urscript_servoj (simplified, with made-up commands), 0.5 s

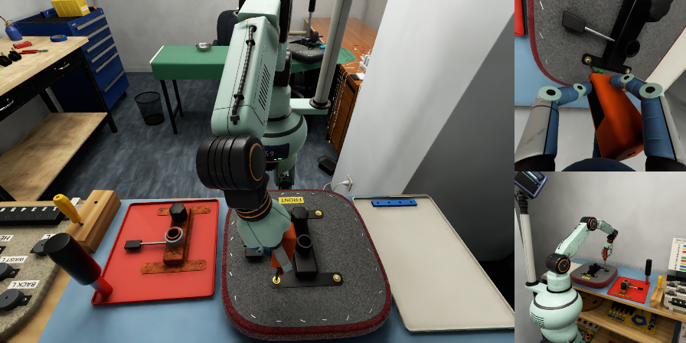R joints 10 44 67 20 69 -100, 614 -28 223, -1 31 -95, 14 94 30, 35, tips 0 -21 144, 28 8 146, -23 14 146. Torso joints 312. Base. Camera 866 -80 679, -73 2 -68, 2 100 1
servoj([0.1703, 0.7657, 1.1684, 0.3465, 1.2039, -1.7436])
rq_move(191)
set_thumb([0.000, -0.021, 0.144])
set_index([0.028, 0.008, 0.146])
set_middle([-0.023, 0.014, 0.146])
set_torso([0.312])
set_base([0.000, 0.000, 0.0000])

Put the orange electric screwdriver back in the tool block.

servoj([0.1706, 0.7827, 1.1264, 0.3395, 1.2554, -1.7947])
rq_move(218)
set_thumb([0.000, -0.007, 0.137])
set_index([-0.011, 0.001, 0.124])
set_middle([0.009, 0.000, 0.127])
